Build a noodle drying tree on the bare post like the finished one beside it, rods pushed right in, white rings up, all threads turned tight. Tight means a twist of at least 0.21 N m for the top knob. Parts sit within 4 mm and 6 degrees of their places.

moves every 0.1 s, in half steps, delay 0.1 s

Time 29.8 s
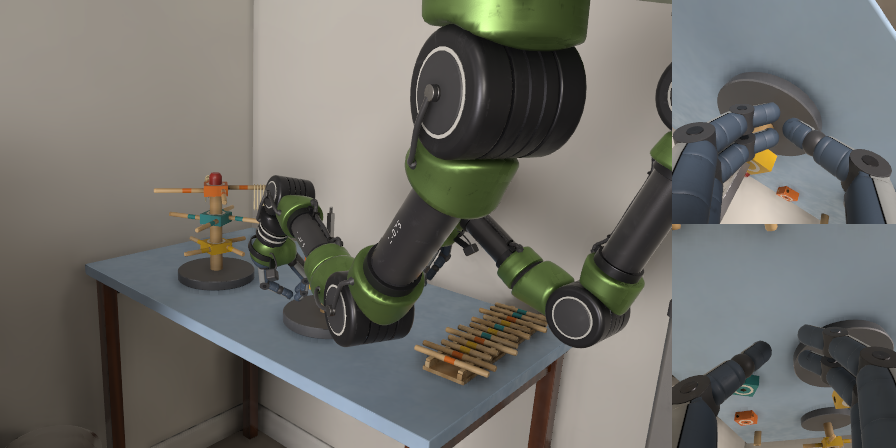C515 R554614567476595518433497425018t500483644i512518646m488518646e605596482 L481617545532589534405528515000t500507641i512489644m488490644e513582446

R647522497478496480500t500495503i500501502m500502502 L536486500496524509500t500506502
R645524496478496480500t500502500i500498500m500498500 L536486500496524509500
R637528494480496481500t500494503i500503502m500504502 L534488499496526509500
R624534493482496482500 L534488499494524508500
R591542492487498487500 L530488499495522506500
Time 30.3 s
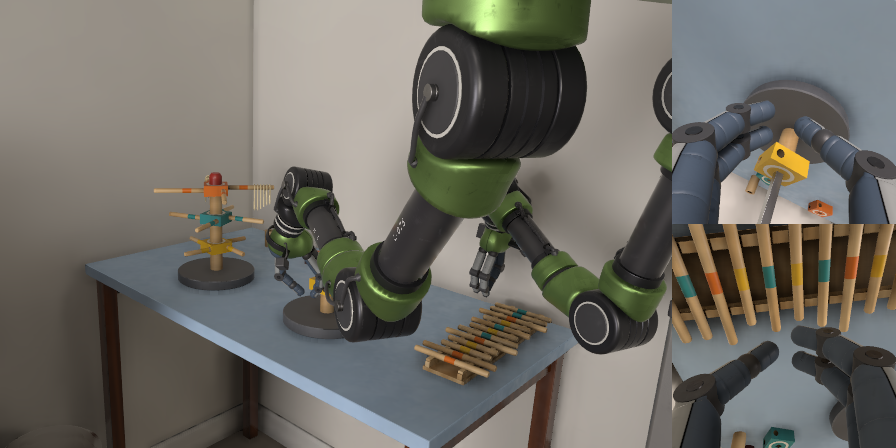C515 R586619566489599501436494424010t500487644i512514646m488513646e614598480 L488615546530592524408522531016t500517646i512484647m488484647e516582448

R557546493491498491500 L523490498496518507500
R528534494t500499500 L514492498
R511516496 L508496497499506502500
hold
hold
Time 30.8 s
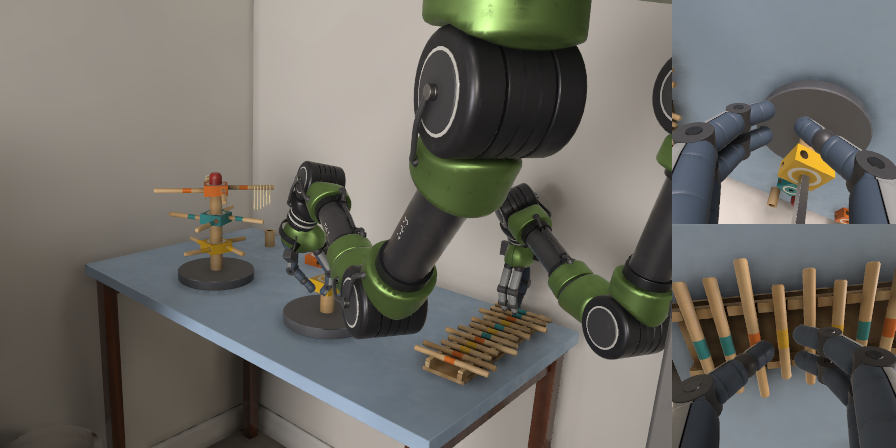C515 R599627565495600494436493423015t500483645i512516647m488515647e618599478 L493613546529594517411519541016t500517645i512484647m488484647e517581449

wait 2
L499498497
L497498496
hold
L497498496
hold
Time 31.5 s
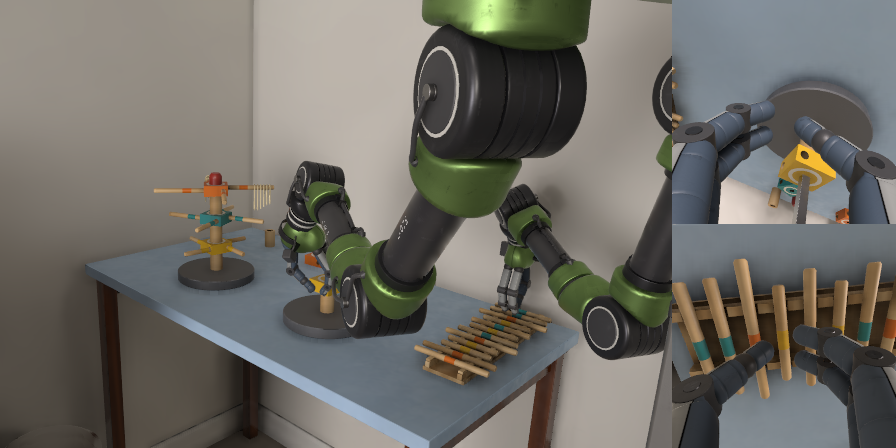C515 R599627565495600495436493423016t500483645i512516647m488515647e618599478 L493613546529594517411520542016t500517645i512484647m488484647e517581449

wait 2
R498514499
R496528500501502498500
R495544497
R496548498t500501500i500499500
R499542497t500504499i500497499m500497499
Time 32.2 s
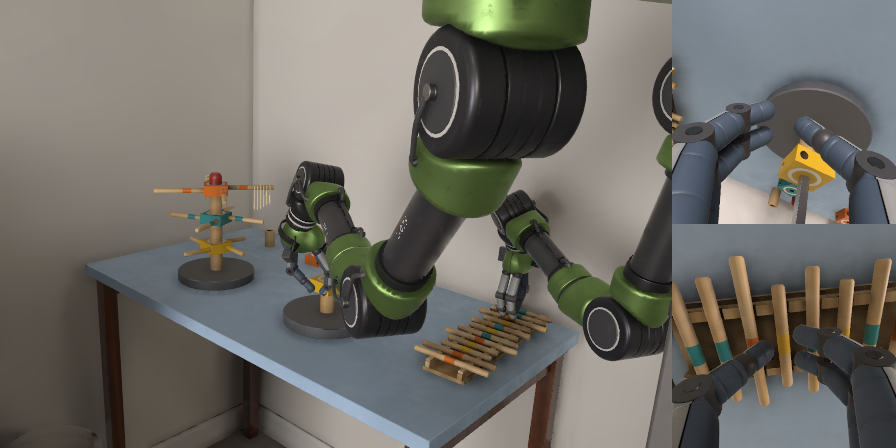C515 R599632566496600495436493424016t500483645i512516647m488515647e618600477 L493613546529594517411520542016t500517645i512484647m488484647e517581449

R500530500t500501500i500499500m500499500
R501516498t500504499i500496499m500496499
Rt500498501i500500501m500500501
hold
Rt500496502m500501501
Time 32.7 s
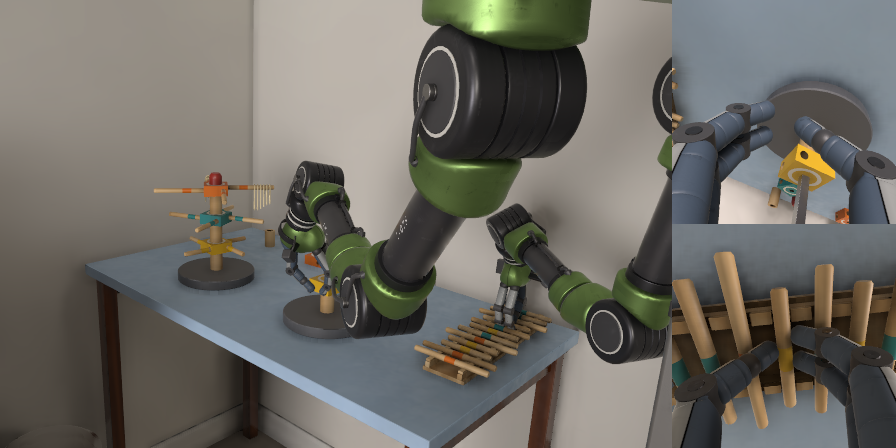C515 R598638565496600495436494424009t500487645i512514647m488514646e618600475 L493613545529594517411520542016t500517645i512484647m488484647e517581449

Rt500508497i500492497m500492497
Rt500519490i500483492m500484492
Rt500528483i500477488m500477488
Rt500526484m500478489
Rt500525485i500478489
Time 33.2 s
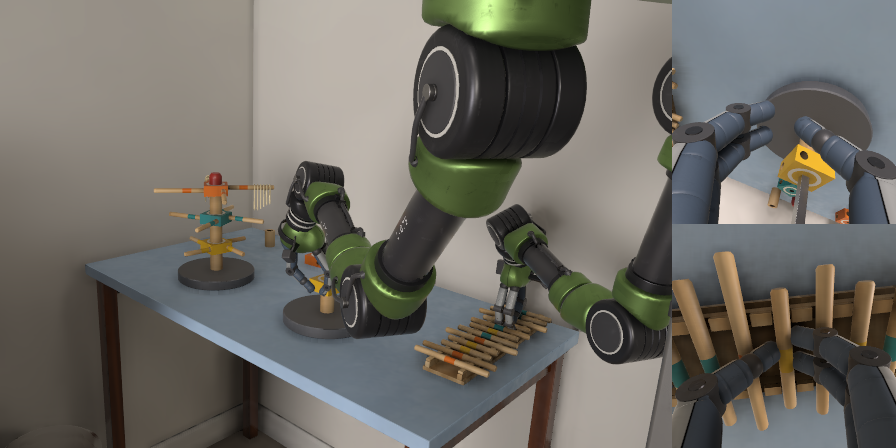C515 R599638566496600495436494424005t500490643i512512646m488512646e618600475 L493613546529594517411520542016t500517645i512484647m488484647e517581449

Rt500524486
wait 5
R499496497
R499478497
R499452497 L502498496
R496422498 L509498496498508504500
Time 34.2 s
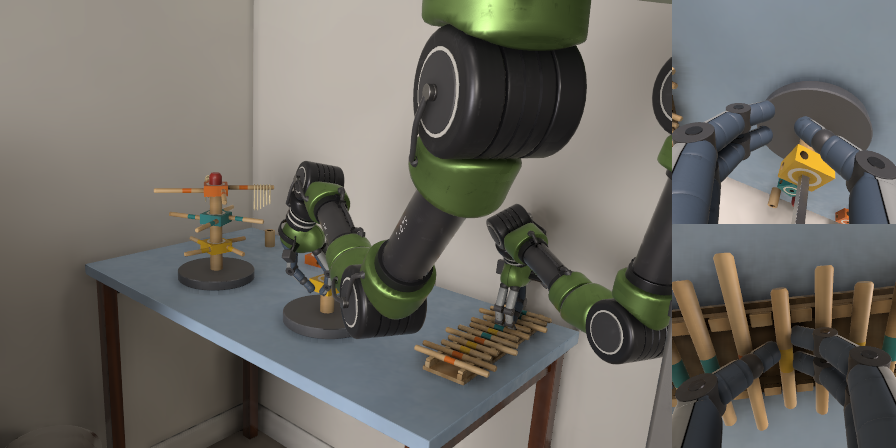C515 R599637565496600495436493424005t500490643i512512646m488512646e618600475 L493613546529594517411520542016t500517645i512484647m488484647e517581449

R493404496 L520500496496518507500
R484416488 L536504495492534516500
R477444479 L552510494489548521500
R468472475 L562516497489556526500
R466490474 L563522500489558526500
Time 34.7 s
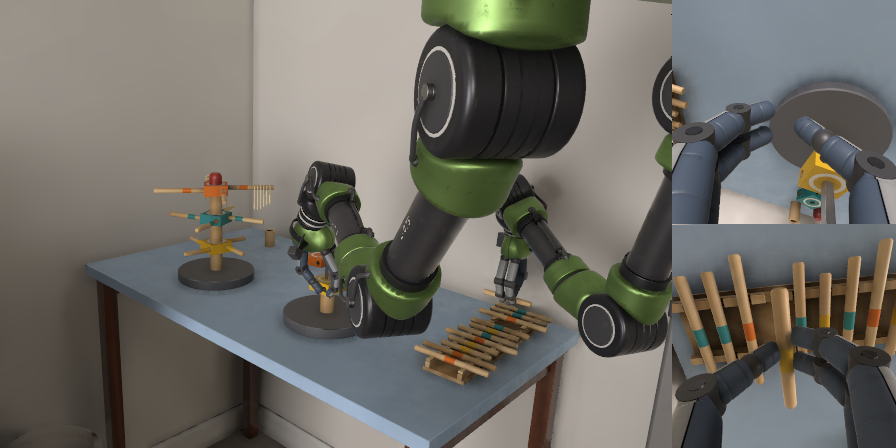C515 R596621564496600495436494424005t500490643i512512646m488512646e616599479 L498614545524597509418515556016t500517645i512484647m488484647e520581450

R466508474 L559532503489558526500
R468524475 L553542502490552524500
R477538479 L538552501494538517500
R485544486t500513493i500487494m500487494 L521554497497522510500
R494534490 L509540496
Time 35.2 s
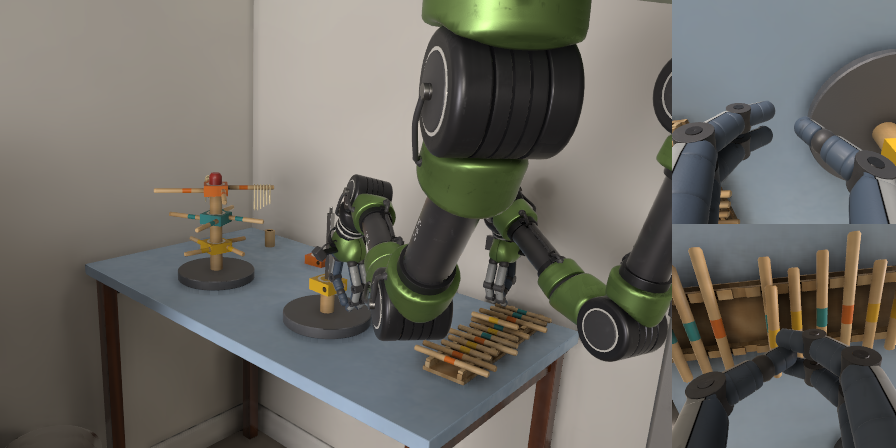C515 R589624559496600495436494424000t500501637i512503642m488503642e615599476 L510622545506600495445508583016t500517645i512484647m488484647e527583450

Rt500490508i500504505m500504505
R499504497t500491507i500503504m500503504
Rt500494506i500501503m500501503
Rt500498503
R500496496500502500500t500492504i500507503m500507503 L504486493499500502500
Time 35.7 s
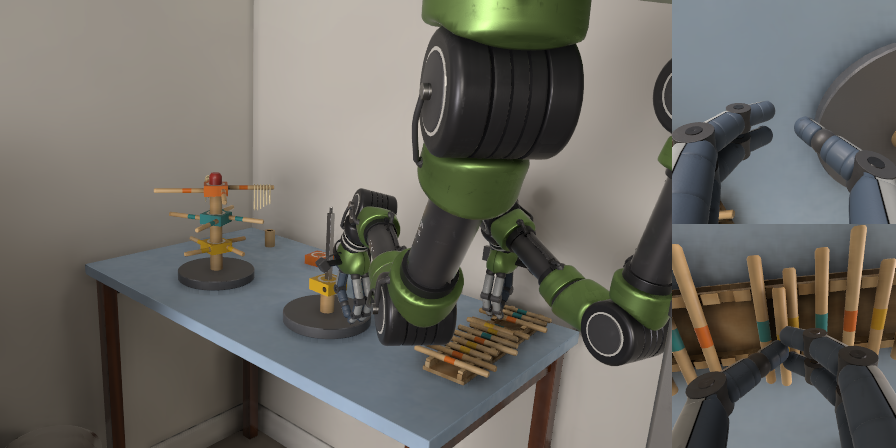C515 R588628558496600495436494424000t500494644i512506646m488506646e616600475 L511627545504600494448507585016t500517645i512484647m488484647e528584448

R502492492501504498500t500467506i500533505m500533505 L507468486497498501500
R502486487503508499500t500446502i500556501m500556501 L512442477493496501500
R502482483503510499500t500447497i500549499m500549499 L516420468490496502500
R503480481504512497500t500465495i500536495m500536495 L519404462489496504500
R505478480502514496500t500483496 L521400461489496504500
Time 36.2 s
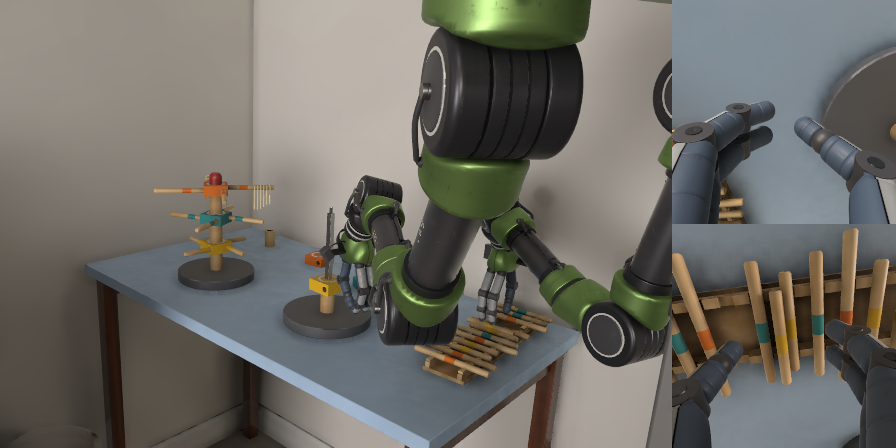C515 R589627557496600496433495426086t500448650i512550651m488550651e616600474 L513619542503600491447509584016t500517645i512484647m488484647e529583449

R503480486502512496500t500494498 L519410467490496502500
R502482492502510496500 L515426474493496501500
R499486497 L508450484
R499492497500504500500
hold
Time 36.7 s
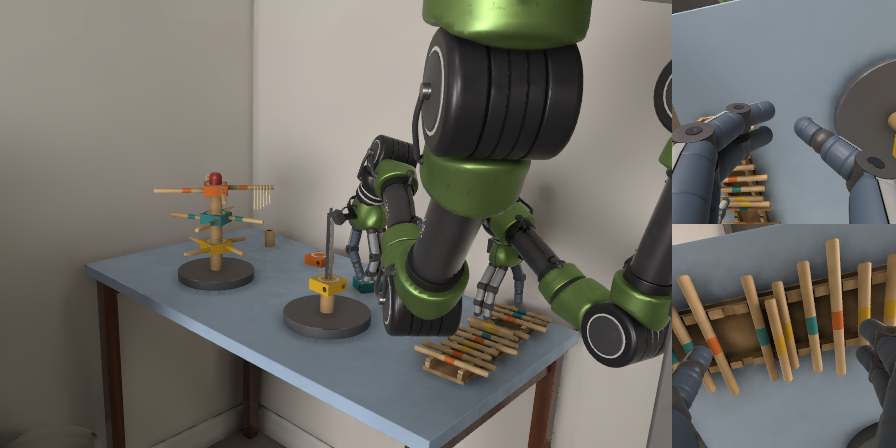C515 R589623555498600498427497432119t500431646i512567647m488567647e616600474 L516601536502599486444513582016t500517645i512484647m488484647e531581452

hold
hold
B500501499
B500506496
B501514491
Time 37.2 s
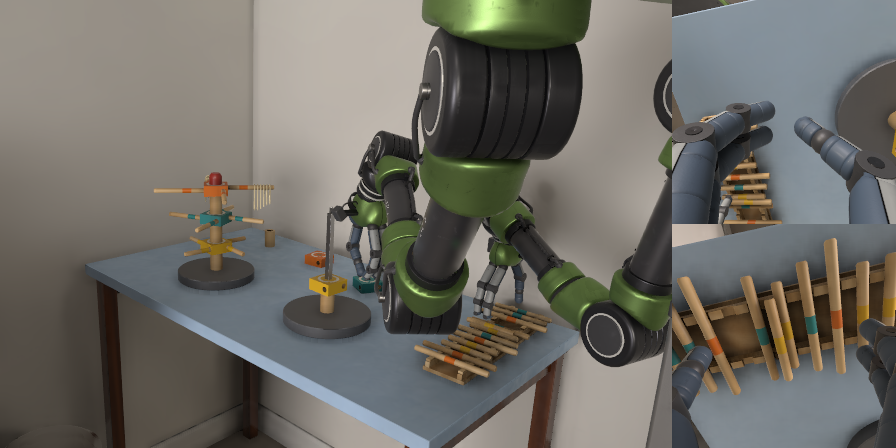C515 R589623554498600497426497433119t500431646i512567647m488567647e615600474 L516600535502599485444514582016t500517645i512484647m488484647e531581452

B502522486
L495498493 B502531481
B503539476
B504546471
B504551466
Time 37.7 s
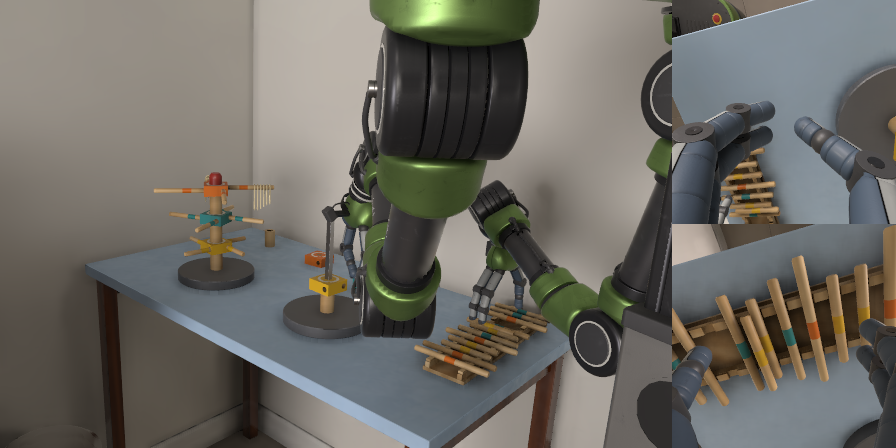C515 R586622546498600498422497438119t500431646i512567647m488567647e607600465 L512600532501599485450514586016t500517645i512484647m488484647e521581448

B504557463
B505561460
B506565458
B507567457
B507569456
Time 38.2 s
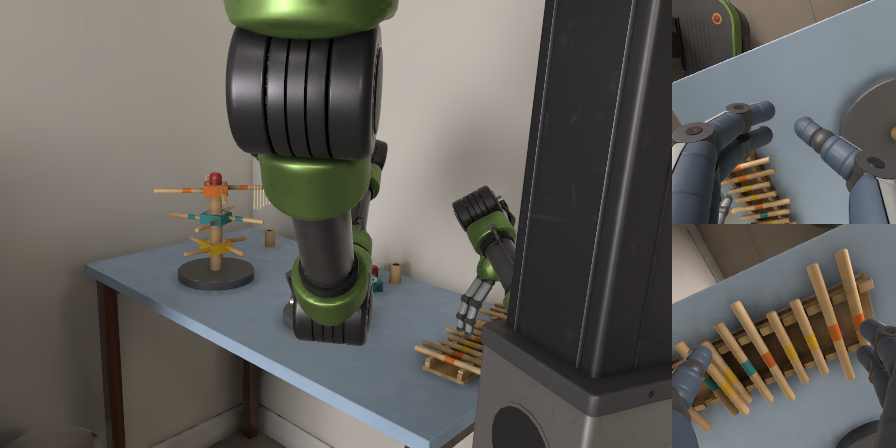C515 R577622529497600498413497451119t500431646i512567647m488567647e587600447 L502600527498599485464514592016t500517645i512484647m488484647e500581443

B507569456
B506568456
B506565457
R501498498 B506563459
B505559462
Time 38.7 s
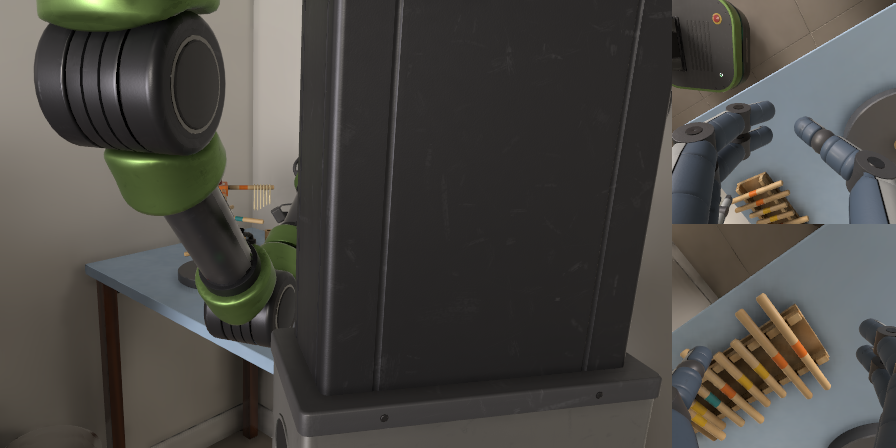C515 R564622513497600499406497466119t500431646i512567647m488567647e561600430 L489600523496599485479514597016t500517645i512484647m488484647e474581440

B504554465
B504548469
B503541473
B503534478
B502526483
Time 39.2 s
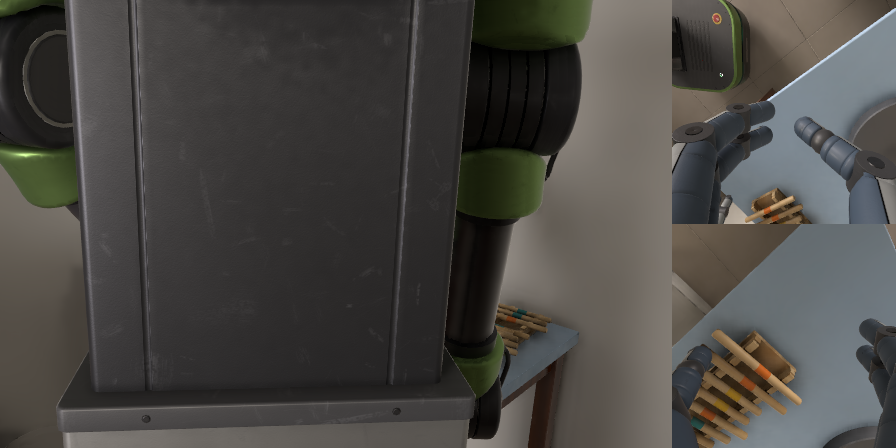C515 R553622502497600499403497477119t500431646i512567647m488567647e538600420 L480600521495599486491514599016t500517645i512484647m488484647e454581441

B501518488
B500509494
B503505498
B511507497
B522514493
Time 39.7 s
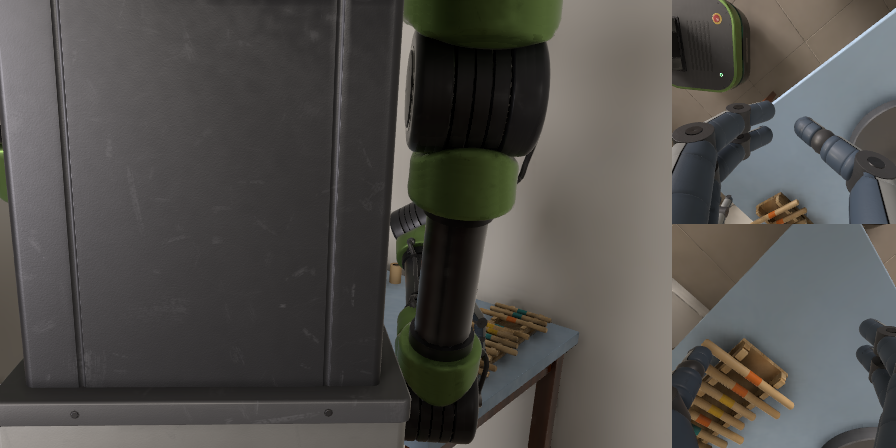C515 R550622500497600499402497480119t500431646i512567647m488567647e531600417 L478600521494599486494513599016t500517645i512484647m488484647e447581442

R496500504501500498500 B533521490
R490500506 B541527488
B547530486
B550532485
B550532485
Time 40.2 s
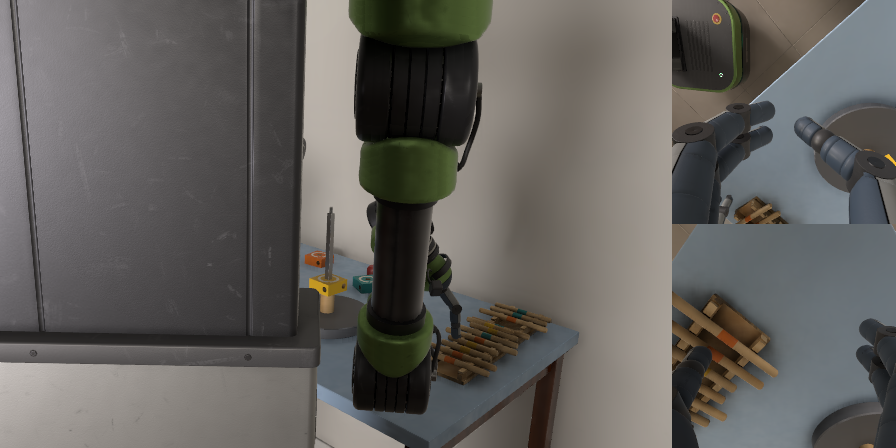C515 R541622517498600500401498485119t500431646i512567647m488567647e520600433 L469601542493599486499514599016t500517645i512484647m488484647e437581461

B547530486
B541525487
B532520490
B522515493
B512508497
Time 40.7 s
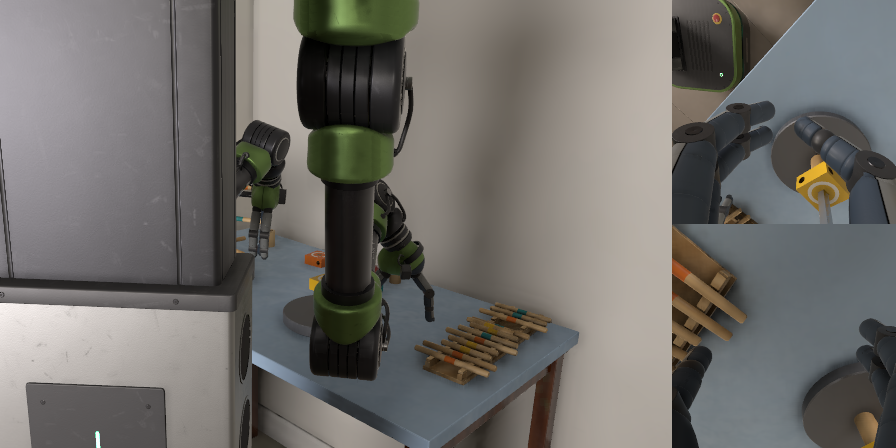C515 R532623536498600499401498489119t500431646i512567647m488567647e506600453 L461601563493599486503514599016t500517645i512484647m488484647e425581486

B505502498
B506499497
B513500494
B521501491
B528501487
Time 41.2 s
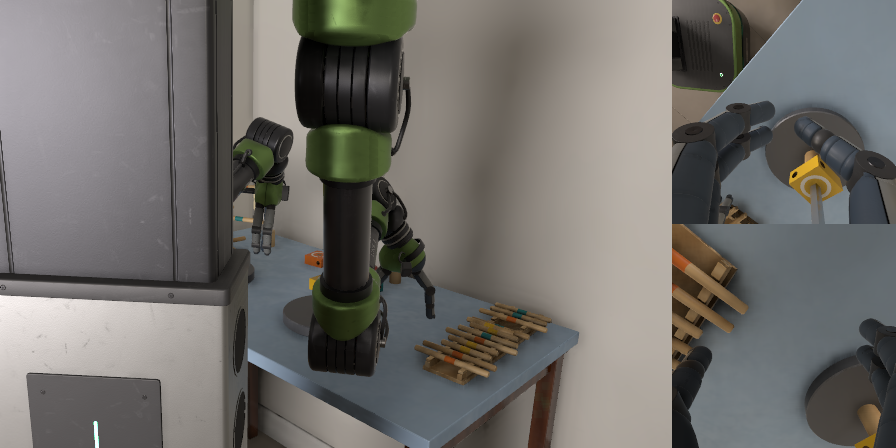C515 R533622538497600500400497491119t500431646i512567647m488567647e505600458 L464600567492599487505513599016t500517645i512484647m488484647e424581492

B534501484
B539501482
B544501480
B548501478
B551501476
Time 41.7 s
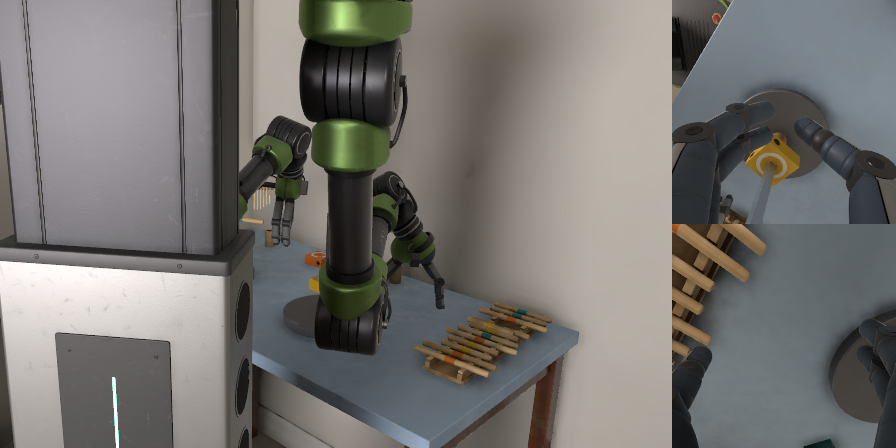C515 R541622554498600500400498498119t500431646i512567647m488567647e507600474 L473600587492599487512513598016t500517645i512484647m488484647e429581513

B554500475
R498498499 B556500475
B557501474
B557501473
B557501474
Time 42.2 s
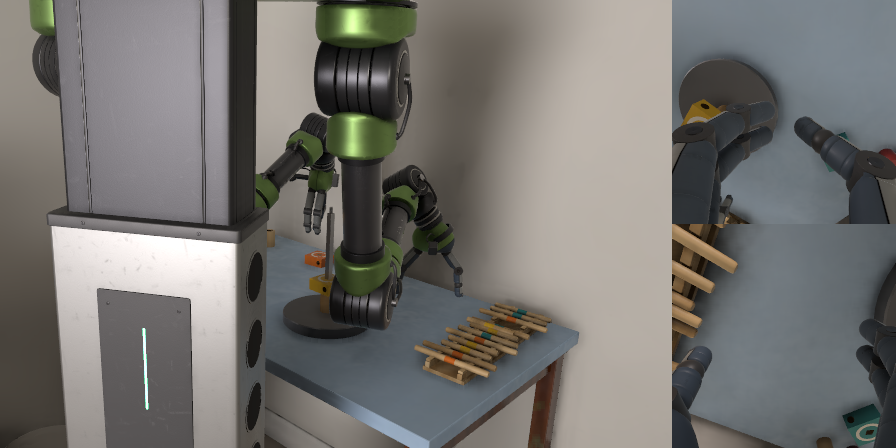C515 R555623575497600500400497508119t500431646i512567647m488567647e513600498 L491600615490599488521514597016t500517645i512484647m488484647e438581544

B555501475
B553500475
B550500477
B546501479
B541501481
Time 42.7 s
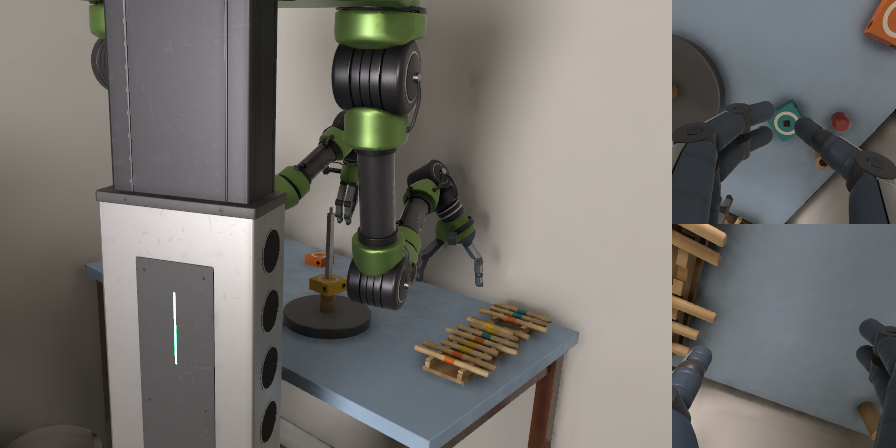C515 R570623593497600500401497517119t500431646i512567647m488567647e521600521 L510601639489599489530514594016t500517645i512484647m488484647e452581574

B536501483
B530501486
B524501489
B518500492
B511500495
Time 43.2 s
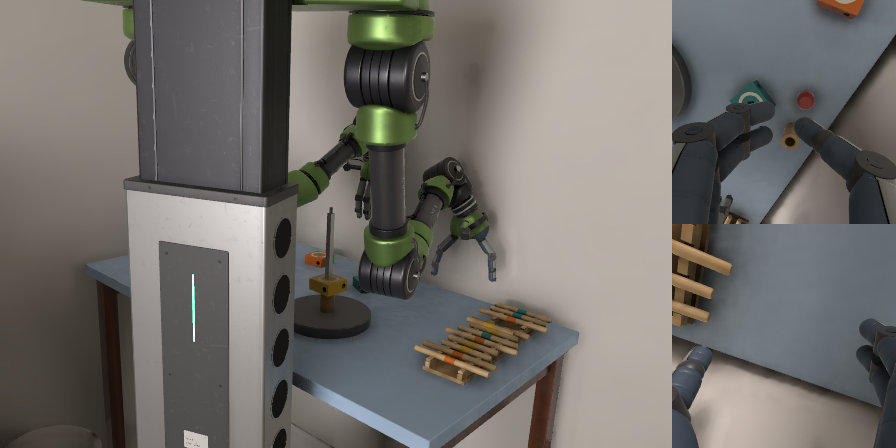C515 R579623603497600500403497522119t500431646i512567647m488567647e527600535 L522600652489599490535514593016t500517645i512484647m488484647e461581592

B504500497
B499504490
B496510476
B493517461
B491523448
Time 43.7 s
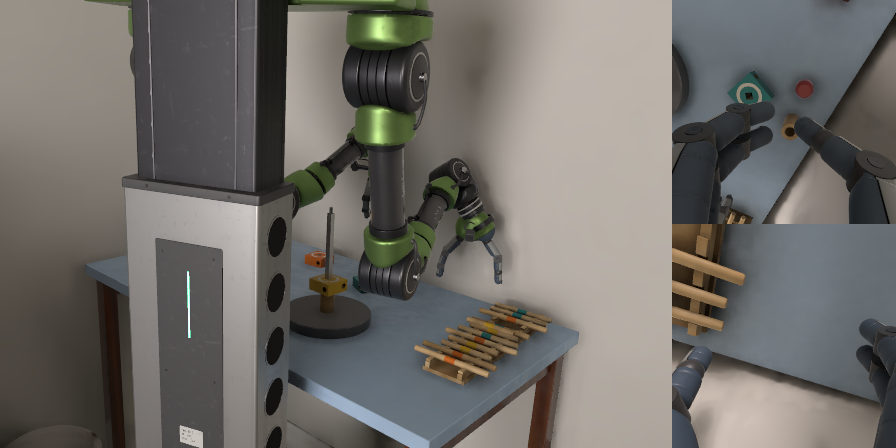C515 R582623598497600501404497528119t500431646i512567647m488567647e527600534 L527600650488599491541514590016t500517645i512484647m488484647e463581594

B490528438
B490530433
B490530433
B490527437
B491523445
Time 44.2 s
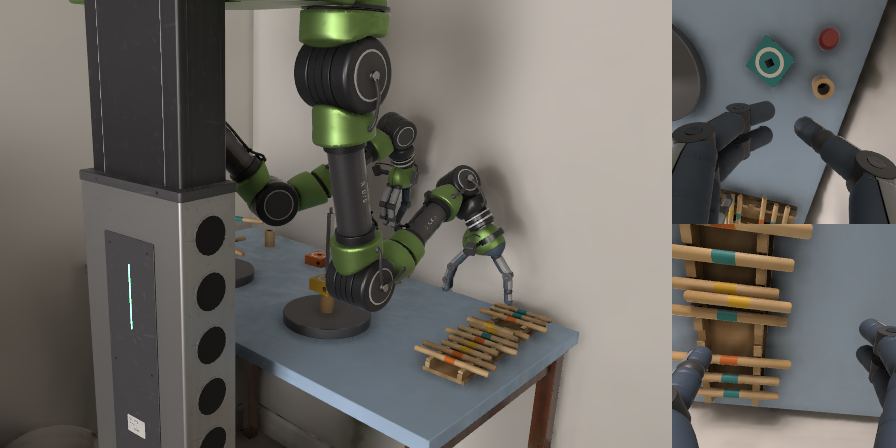C515 R580622568498600501413497550119t500431646i512567647m488567647e513600520 L539600632486599494561514578016t500517645i512484647m488484647e464581593

B493518457
B496512472
B499505488
hold
hold
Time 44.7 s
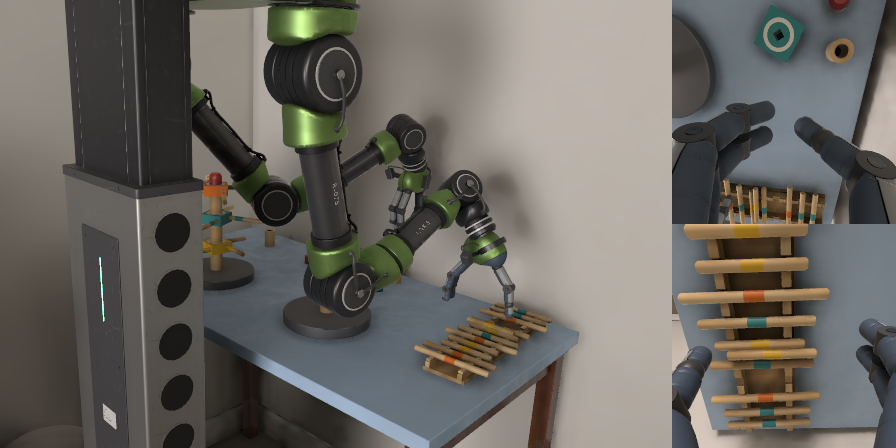C515 R577622555498600502420498559119t500431646i512567647m488567647e503600513 L544600623486599495570513571016t500517645i512484647m488484647e465581592

hold
hold
hold
hold
hold
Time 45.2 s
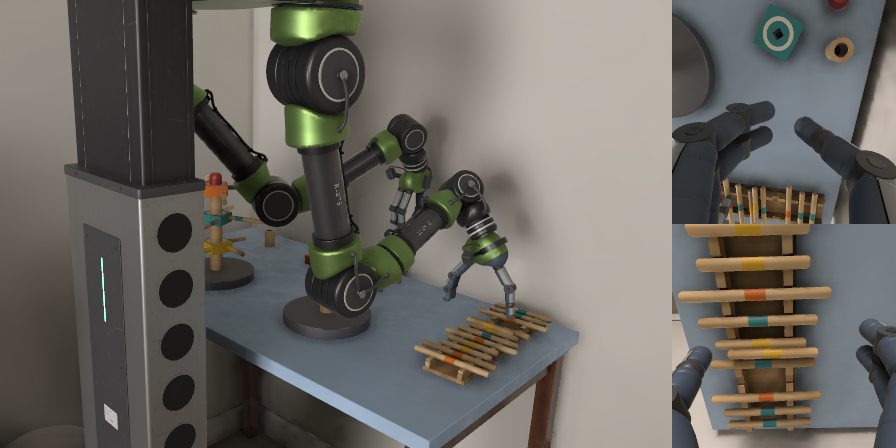C515 R578622555498600502420498559119t500431646i512567647m488567647e503600513 L544600622486599495569514571016t500517645i512484647m488484647e466581592

hold
hold
hold
R503494504500502500500 L492480498
R513490511499504497500 L490460497498498499500
R534488521497508496500 L491434500496498494500
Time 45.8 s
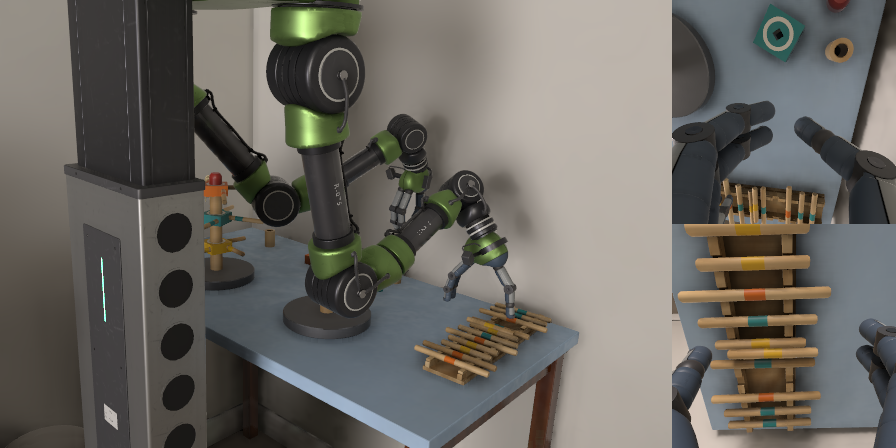C515 R578622555498600502420497560119t500431646i512567647m488567647e504600513 L544600622485599495569514571016t500517645i512484647m488484647e466581592

R550492529497510496500 L495422502494498490500
R543510526 L496432503494498490500
R525526517499506497500 L496456503
R508526506 L497478501497500496500
R499514502
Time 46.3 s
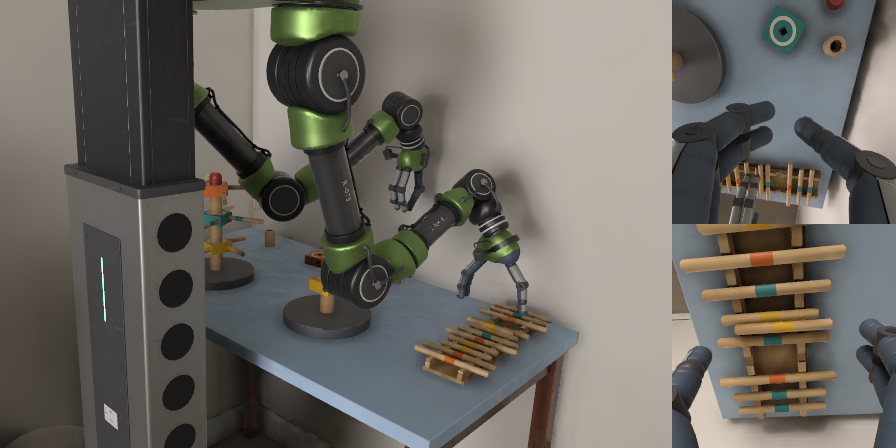C515 R586623560499600500423500564119t500431646i512567647m488567647e510598519 L544587623491599492569512571016t500517645i512484647m488484647e468578594

hold
hold
hold
R497514501
R497528501
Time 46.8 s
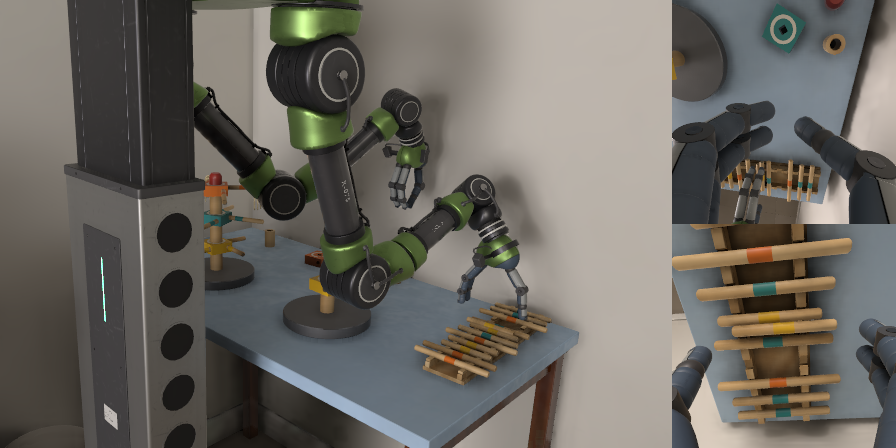C515 R586625560500600500424500564119t500431646i512567647m488567647e510598519 L544586623492599491569512571016t500517645i512484647m488484647e469578595

R497544501
R497548501
R497542501
R497530501
R498516499500500500500
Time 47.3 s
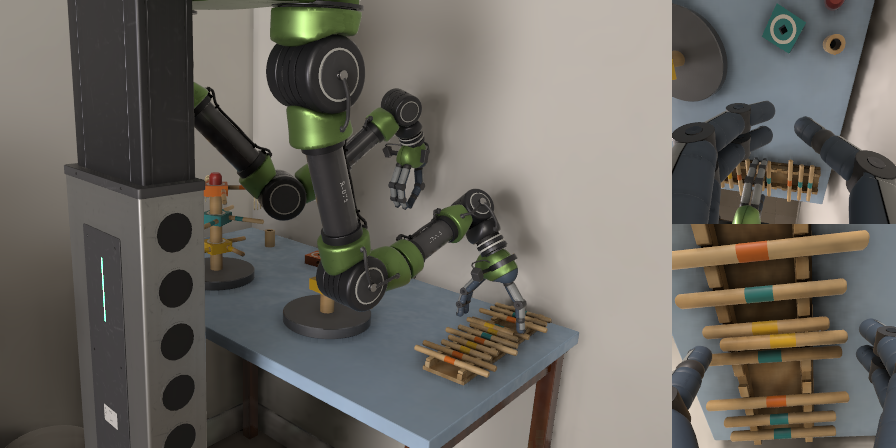C515 R586634560500600500424500564119t500431646i512567647m488567647e508598517 L544586623492599491569512571016t500517645i512484647m488484647e469578595

hold
hold
Rt500504500i500497500m500497500
Rt500509500i500493500m500493500
Rt500504501i500498500m500498500
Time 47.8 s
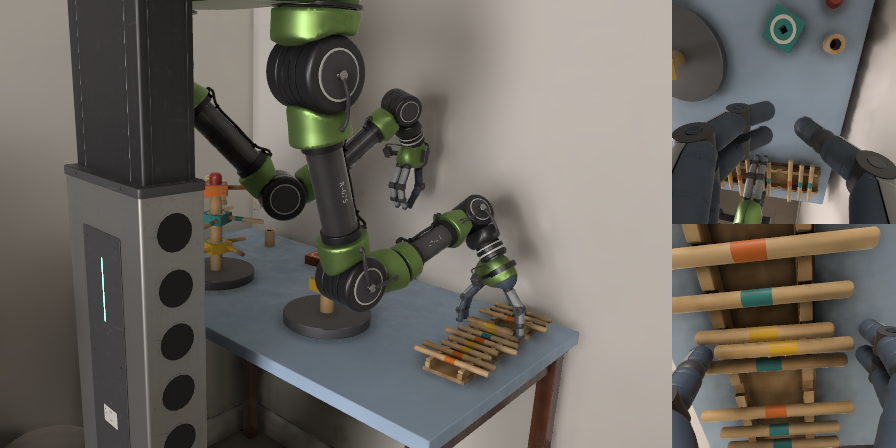C515 R586636560500600500424500564115t500433646i512566647m488566647e508599517 L544586623492599491569512571016t500517645i512484647m488484647e469578595

Rt500502500i500499500m500499500
Rt500504500i500497500m500496500
Rt500503499m500496499
Rt500504499
Rt500499500i500501500m500501500
Rt500504501i500499500m500498501
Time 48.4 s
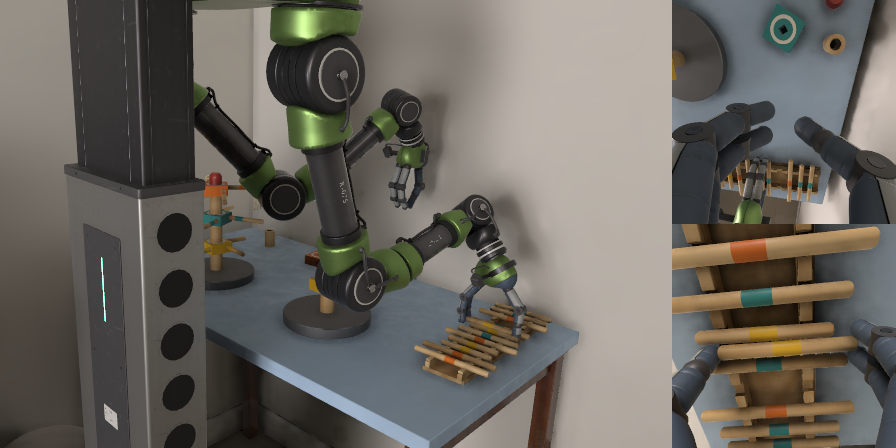C515 R586636560500600500424500564103t500440645i512560647m488560646e508599517 L544586623492599491569512571016t500517645i512484647m488484647e469578595

Rt500507502i500496501m500495502
Rt500507501m500495501
Rt500506501i500494501m500495501
hold
R497492501i500493501
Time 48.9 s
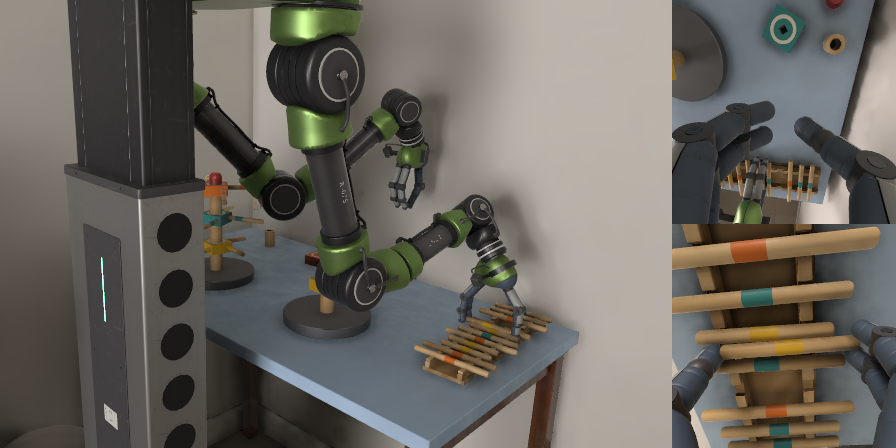C515 R586636560500600500424500564100t500442646i512561647m488557648e508599517 L544586623492599491569512571016t500517645i512484647m488484647e469578595

R497486501m500499500
R497482501
R498482499
R498482499
R498482499
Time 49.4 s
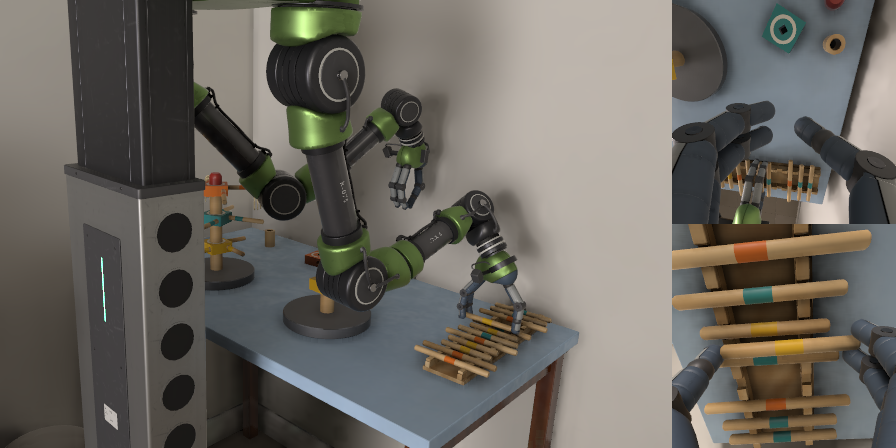C515 R586634560500600500424500564099t500442646i512561647m488556648e508598517 L544586623492599491569512571016t500517645i512484647m488484647e469578595

R497486501t500506501i500494501m500498500
hold
hold
hold
R511498505
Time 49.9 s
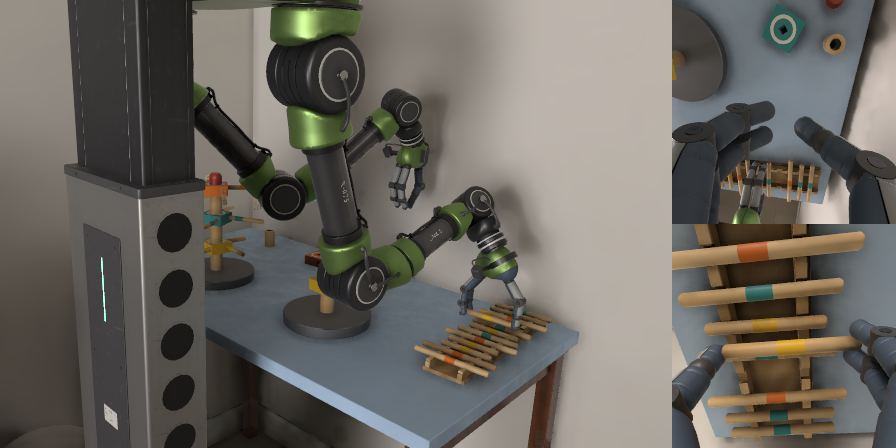C515 R586632560500600500424500564097t500444647i512559647m488557647e509598518 L544586623492599491569512571016t500517645i512484647m488484647e469578595

R523498512t500504500i500496500m500497500
R535496520
R542498523500498500500
R546498525t500505500i500495500m500497500
R542502523t500504500i500496500
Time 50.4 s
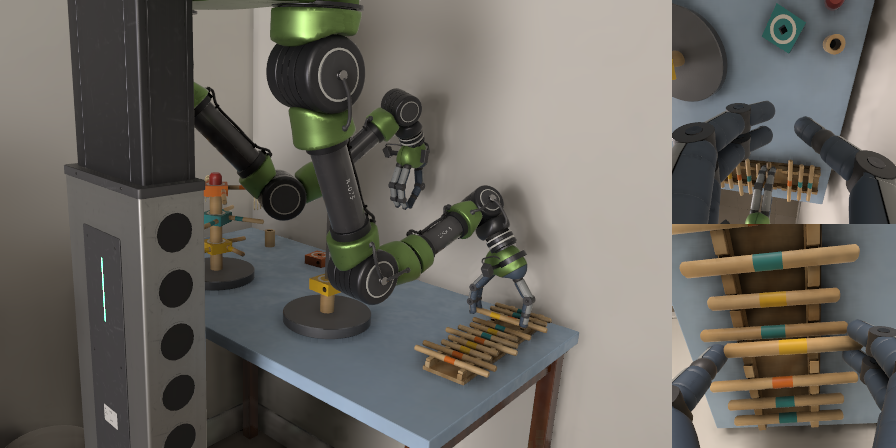C515 R593632563500600500423500564095t500445646i512558647m488556647e513596521 L544586623492599491569512571016t500517645i512484647m488484647e469578595

R528510516t500503500i500497500m500498500
R513518509t500501500i500498500m500499500
R503518504i500499500
R498514499t500500499m500500499
R496510498i500499500
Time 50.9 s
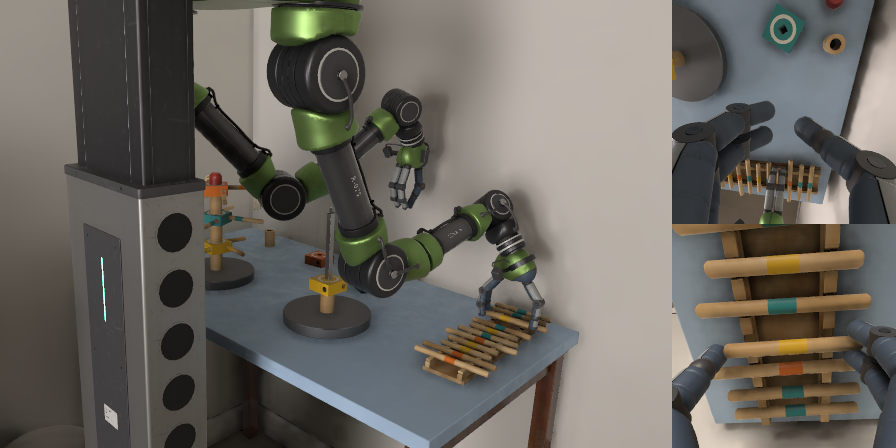C515 R598635566500600500423500564095t500444646i512558647m488556647e518594524 L544586622492599491569512571016t500517645i512484647m488484647e469578595

R498508499t500499500m500501500
R497508501i500499500
R497508501t500502500i500498500m500499500
Rt500499500i500501500m500502500
Rt500492500i500506500m500508500
